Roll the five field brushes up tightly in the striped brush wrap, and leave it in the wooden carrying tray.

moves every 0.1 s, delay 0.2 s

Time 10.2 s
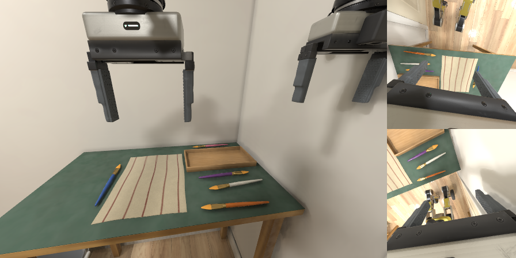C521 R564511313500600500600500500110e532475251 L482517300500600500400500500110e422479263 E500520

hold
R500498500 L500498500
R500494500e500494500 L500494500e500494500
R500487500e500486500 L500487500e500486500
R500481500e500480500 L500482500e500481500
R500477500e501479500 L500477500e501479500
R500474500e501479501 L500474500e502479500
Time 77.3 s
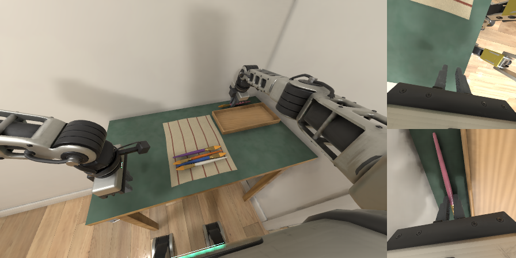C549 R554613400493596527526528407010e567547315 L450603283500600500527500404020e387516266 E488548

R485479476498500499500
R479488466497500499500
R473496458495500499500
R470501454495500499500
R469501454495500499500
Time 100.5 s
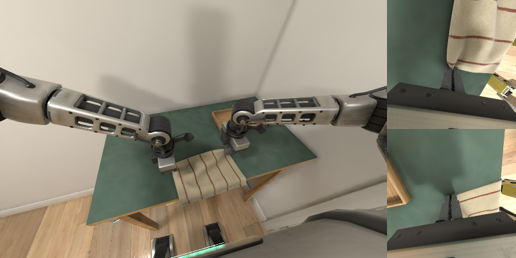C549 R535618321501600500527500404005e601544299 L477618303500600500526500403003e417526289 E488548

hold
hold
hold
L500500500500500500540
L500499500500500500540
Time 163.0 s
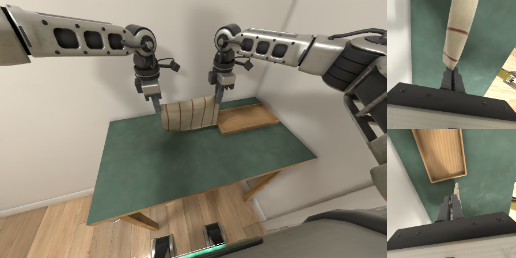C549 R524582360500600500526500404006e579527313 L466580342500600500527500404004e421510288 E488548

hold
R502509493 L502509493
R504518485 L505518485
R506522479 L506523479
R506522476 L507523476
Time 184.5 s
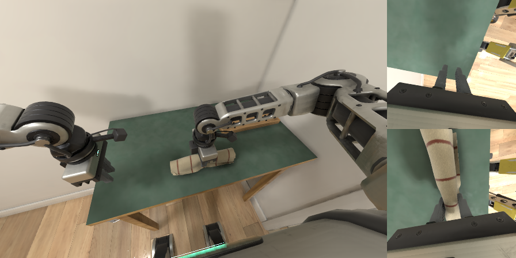C549 R508609310500600500528500404029e578541313 L437596287500600500527500404020e379516253 E488548

R524486529502500501500
R527496534503500501500
R528500536503500501500
R528500537503500501500e520494489
R528500536503500501500
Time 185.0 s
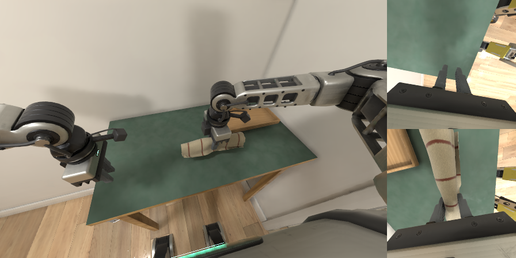C549 R520604325499600504528505404029e590537308 L437596287500600500527500404020e379516253 E488548

R529500536503500500500
R529500536504500500500
R528500536504500501500
R528500536503500501500
R529500536503500501500
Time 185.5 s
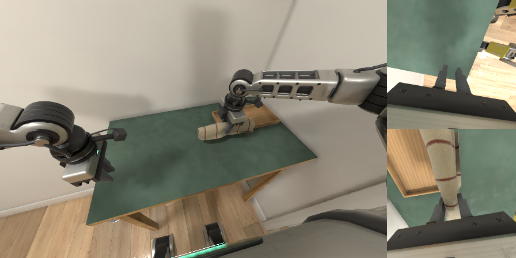C549 R535604345497599510528511404029e598535303 L437596287500600500527500404020e379516253 E488548

R528500536503500501500
R528500536504500500500
R528500536504500500500
R528500535503500501500
R526501533503500501500
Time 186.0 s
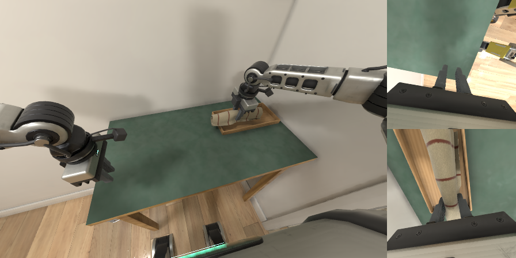C549 R553604367495599516527517405029e599536302 L437596287500600500527500404020e379516253 E488548

R524504530503500500500
R518512521503500500500
R511520510
R507522500e499505500
R503519495501501500497
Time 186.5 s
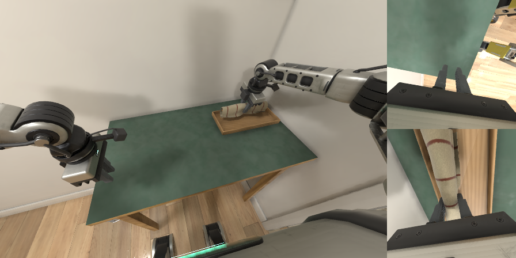C549 R563611378494598520527520406028e596539304 L437596287500600500527500404020e379516253 E488548

R502514492500501500496
R503509490500500500508
R502504493500500500497
hold
hold
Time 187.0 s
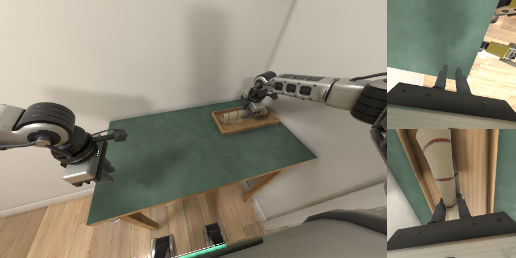C549 R564616375494598521527522406023e598541302 L437597287500600500527500404020e379516253 E488548

hold
hold
hold
hold
R501505498498500500533
R501506497
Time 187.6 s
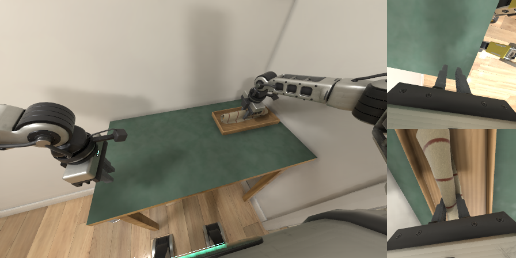C549 R564616375494598521527522406023e598541302 L437597287500600500527500404020e379516253 E488548

R501506496
R502504496
R502496494
R502485494
R501469494
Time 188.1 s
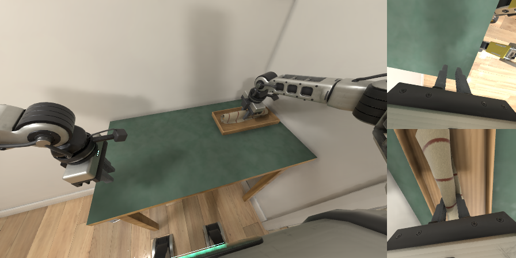C549 R564616373494598520527520406056e599541301 L437597287500600500527500404020e379516253 E488548

R502461493
R502459495
R501461496
R500466497
R501473498
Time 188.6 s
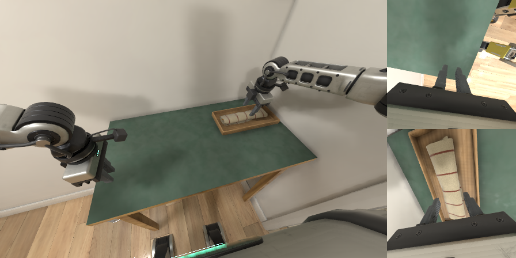C549 R565596370494598520527520406056e604533297 L437597287500600500527500404020e379516253 E488548

R501486499
R500496500
R500500500
hold
hold
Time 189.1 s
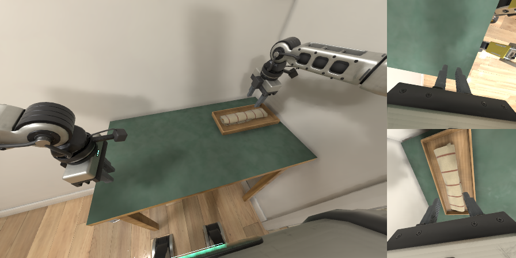C549 R565589370494598519527520406056e605531297 L437597287500600500527500404020e379516253 E488548

hold
hold
hold
hold
hold
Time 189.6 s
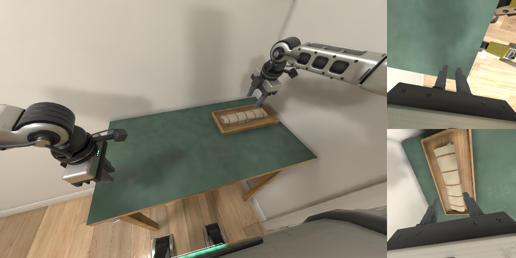C549 R565589370494598519527520406056e605531297 L437597287500600500527500404020e379516253 E488548

hold
hold
hold
hold
hold
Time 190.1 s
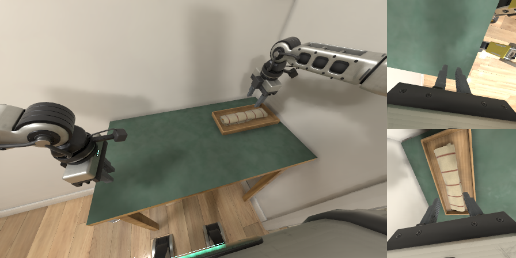C549 R565589370494598519527520406056e605531297 L437597287500600500527500404020e379516253 E488548

done
